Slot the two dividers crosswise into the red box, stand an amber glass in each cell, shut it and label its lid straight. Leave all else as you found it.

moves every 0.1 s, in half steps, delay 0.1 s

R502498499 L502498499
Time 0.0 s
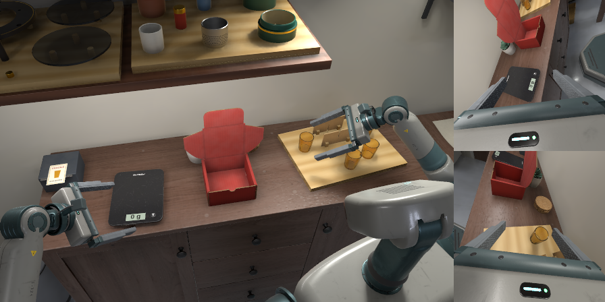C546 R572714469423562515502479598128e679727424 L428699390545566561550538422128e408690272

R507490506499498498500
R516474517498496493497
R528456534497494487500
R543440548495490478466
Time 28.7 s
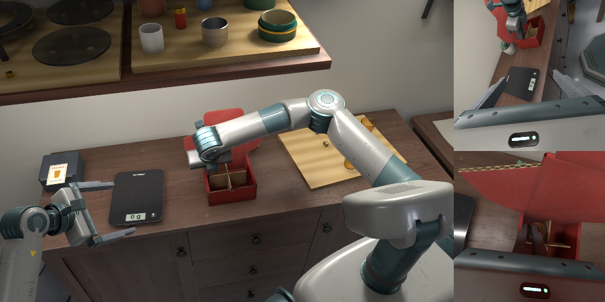C546 R485731449499591540598493518013e568662444 L428699390545566561550538422128e408690272

hold
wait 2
R502480499
R502462499
R502440501
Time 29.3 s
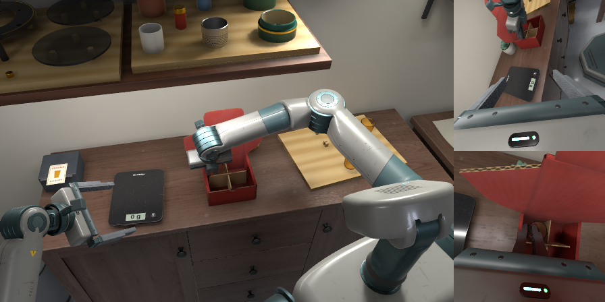C546 R485728449499591540598493518013e568660444 L428699390545566561550538422128e408690272

R510430501
R543442503499500502500
R583460507499502502500
R615478511499502504500e601480541
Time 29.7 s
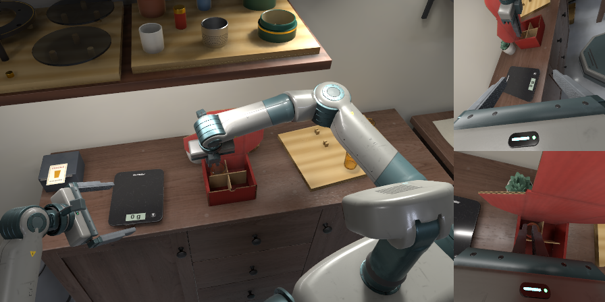C546 R491719449499591541598494518013e574655446 L428699390545566561550538422128e408690272

R629484511
R632486509499502504500
R634486510497502503500
R634488510497502503500
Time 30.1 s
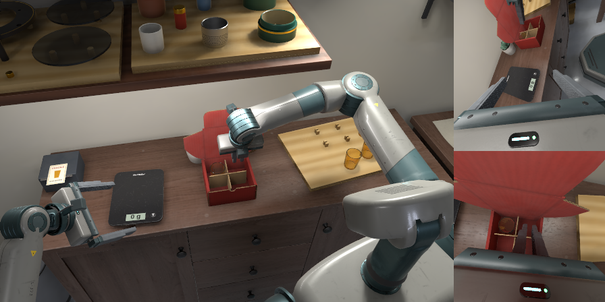C546 R510717451497591541598496517013e589652452 L428699390545566561550538422128e408690272

R634488510
R636490510499502504500
R636490511
R636492510499502504500e641506499
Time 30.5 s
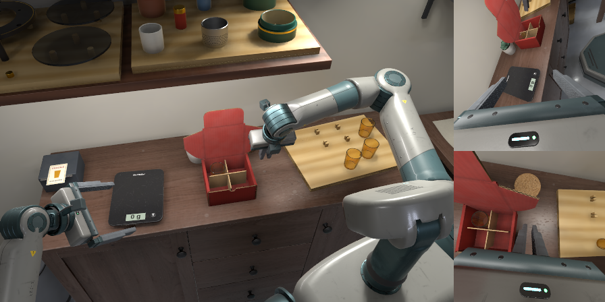C546 R535715453494592540599499516013e618653456 L428699390545566561550538422128e408690272

R634494510497502503504e641502489
R634496510e647508482
R634498510498502501500
R634500510499502502500
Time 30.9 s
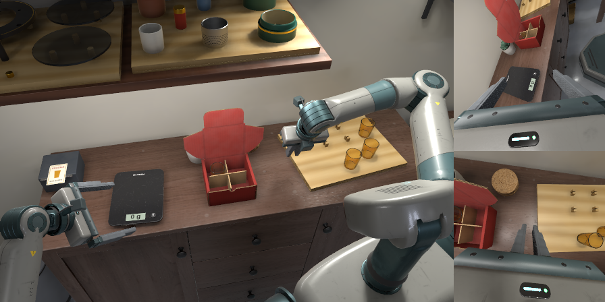C546 R554714455493592539599501516017e637653455 L428699390545566561550538422128e408690272

R633500512499502504504
R634502510
R634502510499502504500e650528432
R634502510
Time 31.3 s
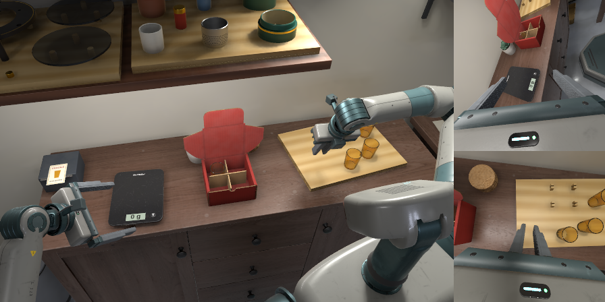C546 R580714457491592539599504515021e670659444 L428699390545566561550538422128e408690272

R633500512499502504500
R632500509
R626500510499502504505
R608502507
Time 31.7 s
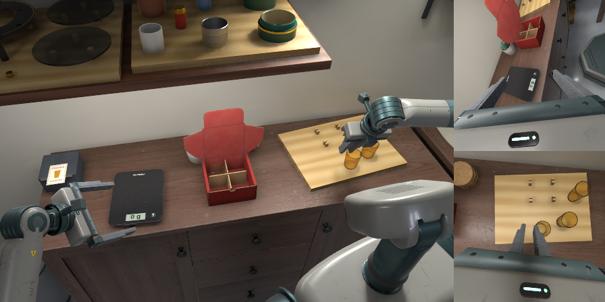C546 R602715459489592538599506514026e693666428 L428699390545566561550538422128e408690272

R583502505
R549500502
hold
R506498500
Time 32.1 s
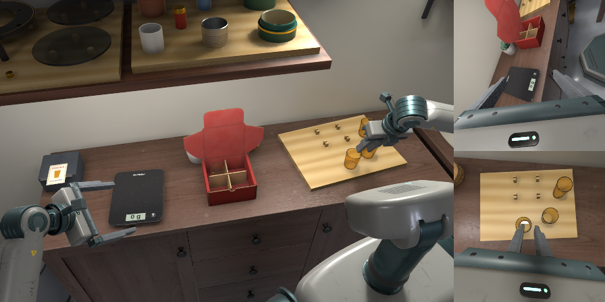C546 R612715460488592538599507514026e702669419 L428699390545566561550538422128e408690272

hold
hold
R501514504
R499530510
R498544514
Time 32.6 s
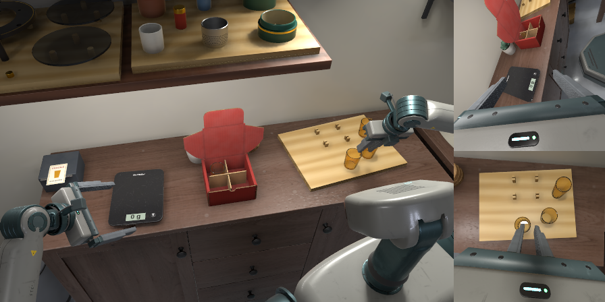C546 R613716460489592538599507514026e702670418 L428699390545566561550538422128e408690272

R498546514
R497544510
R498538508
R499526504
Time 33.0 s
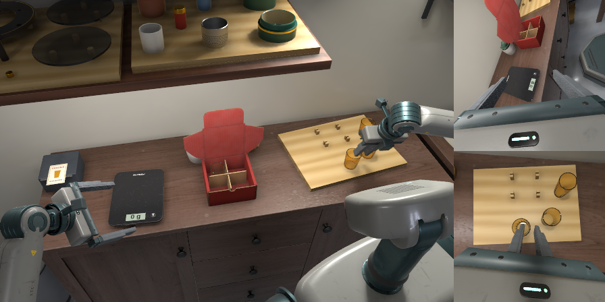C546 R612723462489592538599507513026e702671419 L428699390545566561550538422128e408690272

hold
hold
R501498498499500502496
hold
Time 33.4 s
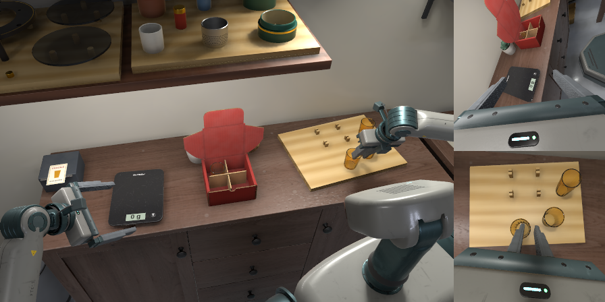C546 R612727463489592538599507513026e702672419 L428699390545566561550538422128e408690272

R502498501500500500496
hold
R502498499500500500496
R501498498
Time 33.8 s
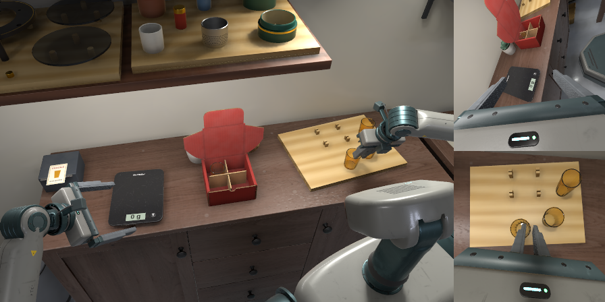C546 R612727463488592538599507513014e702672419 L428699390545566561550538422128e408690272

R501498498500500500496
hold
R501500498500500500497
hold
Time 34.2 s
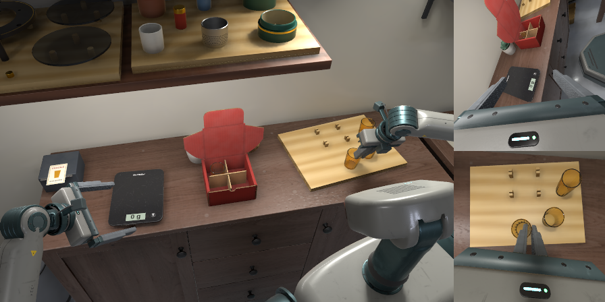C546 R612726463488592538599507513011e702672419 L428699390545566561550538422128e408690272

R502500499
hold
hold
R502476499
R501448498
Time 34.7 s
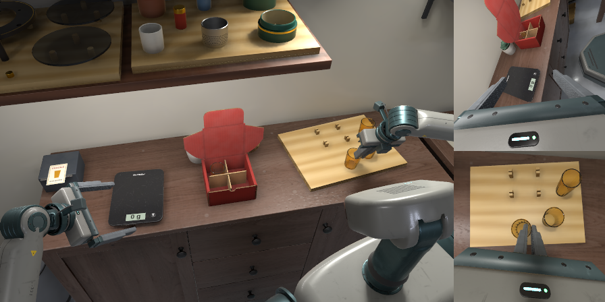C546 R612726463488592538599507513010e702672419 L428699390545566561550538422128e408690272

R490416499e483468516
R476400496e467460533
R442410493e444454558
R408432488500498500500e415452579
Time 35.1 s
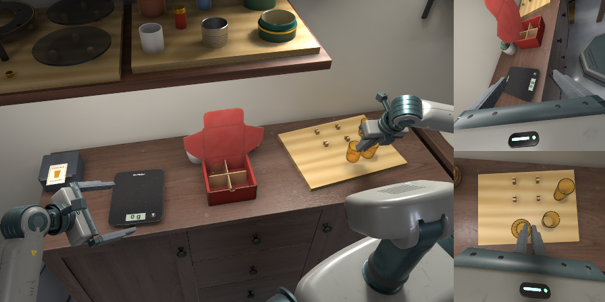C546 R611715463488592538599507513010e700668421 L428699390545566561550538422128e408690272

R379462487e391452594
R367480486e376454594
R364492483500498500500e368456588
R362496483e361460580
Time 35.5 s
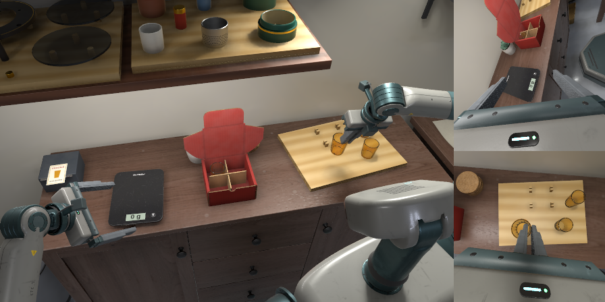C546 R590707461488592537599507514010e678658439 L428699390545566561550538422128e408690273

R362498483e358466570
R362500483e354472561
R361500485501498502500e354478551
R363502485e355480541
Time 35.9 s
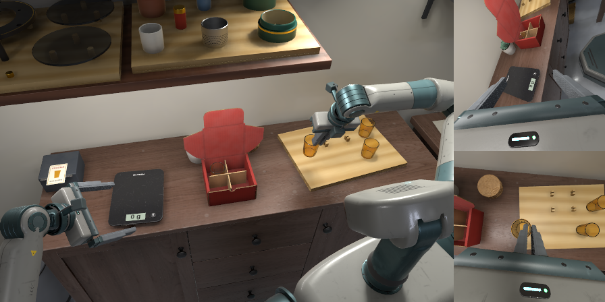C546 R566707459488592537599506515010e654652450 L428699390545566561550538422128e408690272

R364502483
R364504483500498500500
R364504483500496500500
R363506485
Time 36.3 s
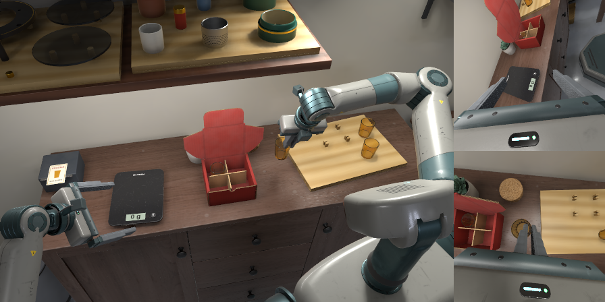C546 R542707457488592537599506516010e628650455 L428699390545566561550538422128e408690272

R363506485e364498500
R370506485501498502500e370498493
R390504488e391496488
R416502490e418500489
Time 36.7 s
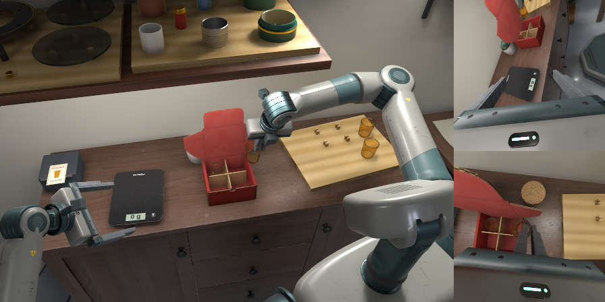C546 R521709455488592537598506517010e610649455 L428699390545566561550538422128e408690272

R450500493
R478498496
hold
hold
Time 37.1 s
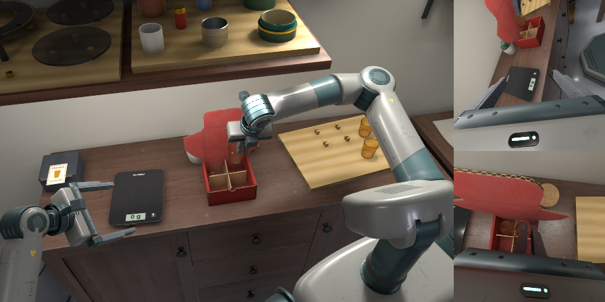C546 R510709453488592537598506517010e600649453 L428699390545566561550538422128e408690272

hold
hold
R502520499
R502544499
R502570499
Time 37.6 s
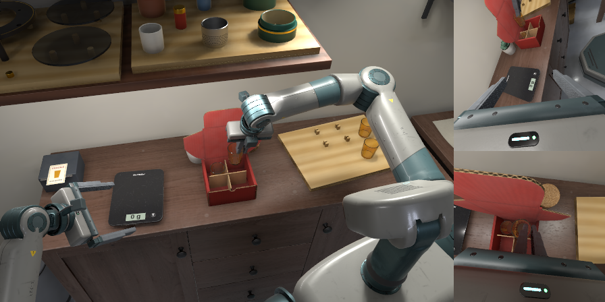C546 R510711453487592538598507517010e599651454 L428699390545566561550538422128e408690272

R502580501
R502576499
R502564499
R502548499
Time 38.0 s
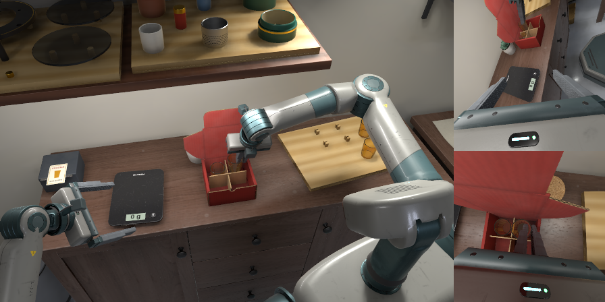C546 R510724453487592538598507517010e599659455 L428699390545566561550538422128e408690272

R502536499499500502504
R502522499
hold
hold
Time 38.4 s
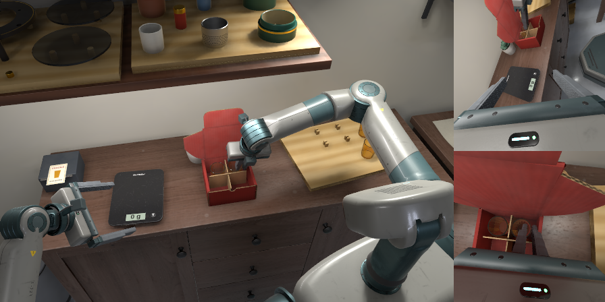C546 R510730453487592537598507517014e599662456 L428699390545566561550538422128e408690272

hold
hold
R502482499
R502462499
R502440499
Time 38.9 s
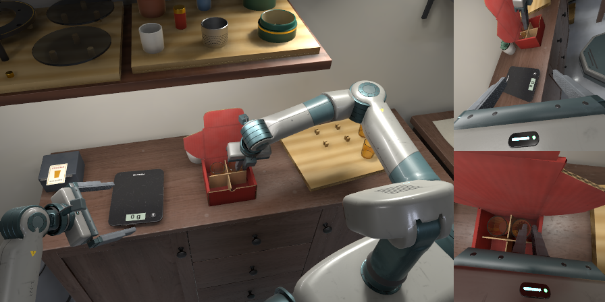C546 R510729453487592537598507517014e599661456 L428699390545566561550538422128e408690272

R508430500e506454493
R544442505501500498500
R585460514499502496500
R621476521499504496500
